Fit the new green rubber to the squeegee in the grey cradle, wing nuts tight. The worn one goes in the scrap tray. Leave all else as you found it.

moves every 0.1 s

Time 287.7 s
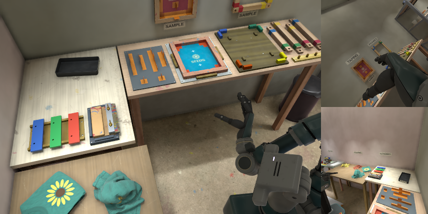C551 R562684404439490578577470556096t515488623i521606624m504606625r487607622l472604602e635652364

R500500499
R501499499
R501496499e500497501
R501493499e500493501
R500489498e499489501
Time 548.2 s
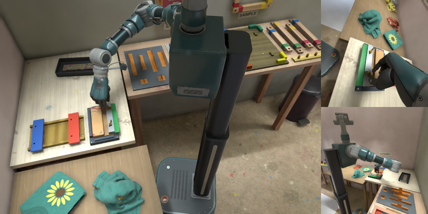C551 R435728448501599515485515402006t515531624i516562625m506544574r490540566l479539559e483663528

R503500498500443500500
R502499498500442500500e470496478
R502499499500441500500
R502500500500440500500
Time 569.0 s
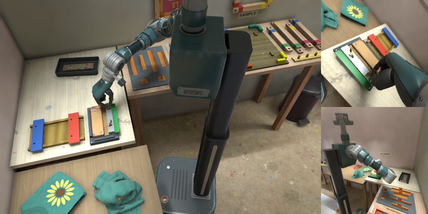C551 R435729448511599509419514443006t515531624i515561625m506544574r490540566l479539559e497682523

R502496498500443500500
R501497498500441500500
R501498497500440500500
R502500497500440500500
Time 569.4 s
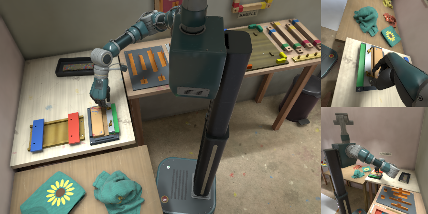C551 R434728448502599515487515402007t515531624i516562625m506544574r490540566l479539559e489673525

R503500498500441500500
R503500499500441500500
R502500499500440500500
R502500499500440500500
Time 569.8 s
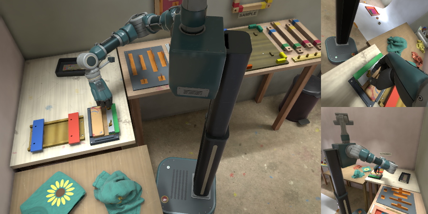C551 R435728447492599512556515418007t515531624i516562625m506544574r490540566l479539559e477671517

R502500500500440500500
R502500500501441500500
R501500500501441500500
R501500500501440500500e473480479
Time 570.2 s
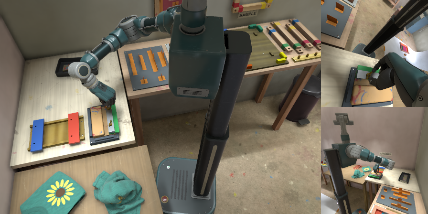C551 R435728447486599501599514496007t515531624i516562625m506544574r490540566l479539559e466669508

R501501500501440501500e471467483
R500503500500443501500e474464486
R501511500500456500500e482476487
R501518500500474499500e491492489
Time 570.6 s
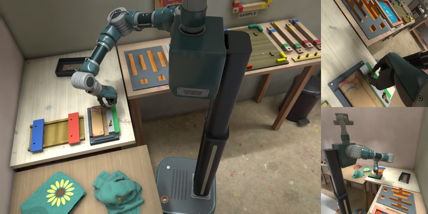C551 R435730447488599492581514557007t515531624i516562625m506544574r490540566l479539559e456657502

R501516499501502500500
R501508498500527500500
R501502498500546500500
R501500498500555500500
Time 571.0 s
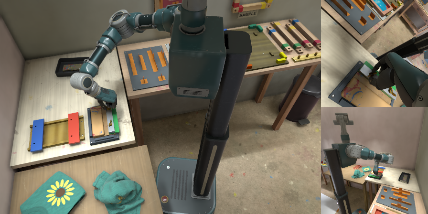C551 R435735447486599497596514525007t515531624i516562625m506544574r490540566l479539559e458660502

R501499498500559500500
R501499498499560500500
R501499498499559500500
R500499498500559500500
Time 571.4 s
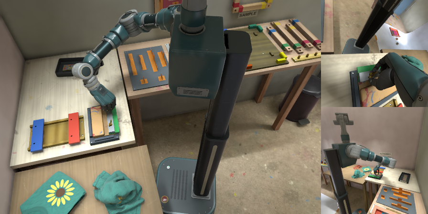C551 R435735447487599507588514455007t514531624i516562625m506544574r490540566l479539559e467665511

R500499498500559500500i499500501
R500499499500559500500t501501501e529501529
R500499499499559501500
R500499499499559501500
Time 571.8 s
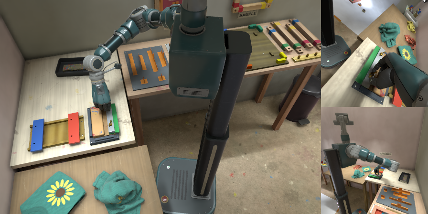C551 R435735448498599514517515403007t514531625i515563626m506544574r490540566l479539559e478666522

R500499498499559500500t502500500e535512517
R500500498499559500500i500499499e541531506
R500500499500559500500e543541497
R500500500501558501500i500499499
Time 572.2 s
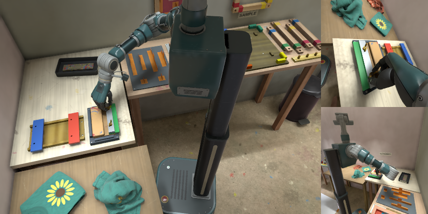C551 R435735447510599511440514421007t515531625i515563626m506544575r490540566l479539559e493676525

R500499500501558501500
R499499500501556501500
R499499500500539501500t501500499
R500499500500517501500i500498499
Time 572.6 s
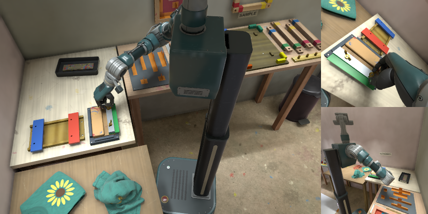C551 R435735447513599504405514472008t515531624i515563625m506544575r490540566l479539559e500686520

Rt501501499
R501499500501500500500
Ri500499500
hold
R500498499
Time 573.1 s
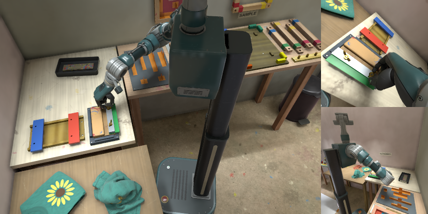C551 R435735447513599504405514473007t516531624i515563625m506544575r490540566l479539559e500687519

R501490499500493500500t500501500
R501481498500483500500
R501482498500466501500
R502491497499452502500
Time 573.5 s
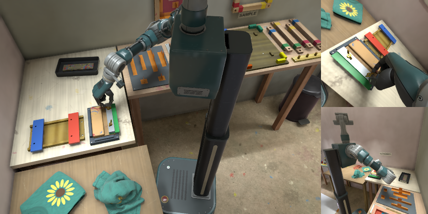C551 R435730447513599506410514459006t516532624i516562625m506544574r490540566l479539559e498682523

R502498498498444502500
R502499498498443502500i500501500e474462513
R502500498498444501500e465458508
R501500500498446501500
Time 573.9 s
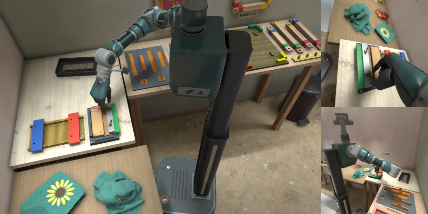C551 R435729447502599511473512405006t516532624i516562625m506544574r490540566l479539559e488668528

R501500499497445499500t499500500
R502500499497442499500
R502499499497440499500
R502500499498440499500e464497469
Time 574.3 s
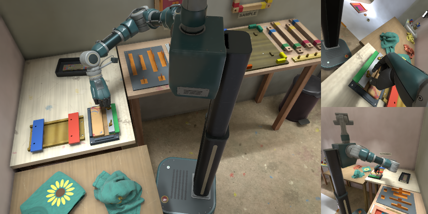C551 R435729448496600506549507413006t515532624i516562625m506544574r490540566l479539559e476666521

R502500498499440498500
R501500499500440498500
R501501499500440498500
R501500499501441498500e471489466
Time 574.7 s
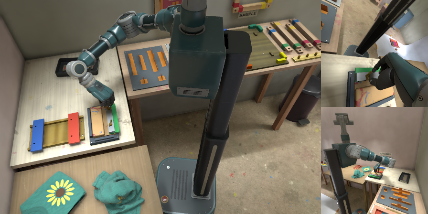C551 R435729447496600500597504478006t515532624i516562625m506544574r490540566l479539559e463664507

R501501499501441498500e469477467
R501502499502440498500e469466468
R501508500502450498500e475469471
R501517499502465499500e486484479
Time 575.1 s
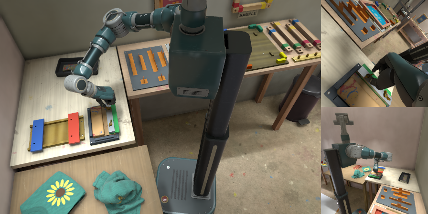C551 R435730447500600500584500554006t515532624i516562625m506544574r490540566l479539559e452653495

R500518500501491500500e496501490
R501511500500517500500e504509503
R501503500500539500500e509511513
R501500499500550500500
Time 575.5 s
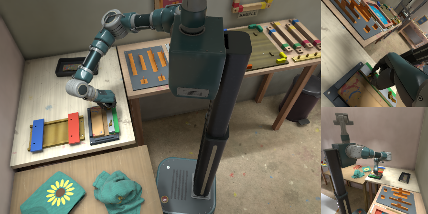C551 R435735448500600500587500550006t515532624i516562625m506544574r490540566l479539559e452655495

R500499499500555500500
R501499499499556500500
R501500499499551500500t502500501
R501501499500543500500
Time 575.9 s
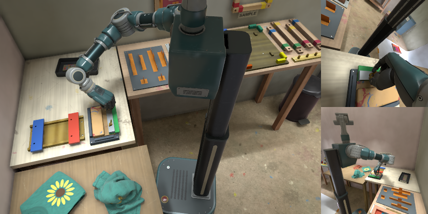C551 R435735448500600500595500469007t512531624i516563625m506544574r490540566l479539559e460660507

R500501499500537500500
R500502499500535500500t505501500i499499500
R500502499500535500500t506501500e521500524
R500502499500535500500
